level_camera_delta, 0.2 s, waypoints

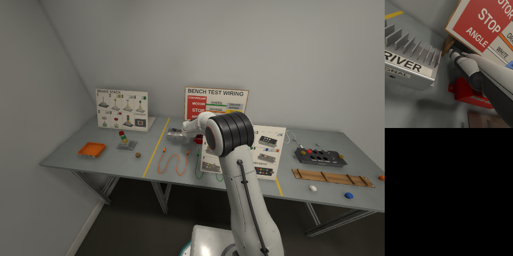R 25 740 699, 4 100 5, 36 -6 93, 42, tips 78 148 105, 38 203 139, 6 219 143, -25 206 138, -57 175 120. Base. Head 8 41. Camera 1578, 0 66 75, 100 0 0

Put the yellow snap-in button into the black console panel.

R496499496497501501499t501499500i498499501m502499501r499500500 B500500500 E499500
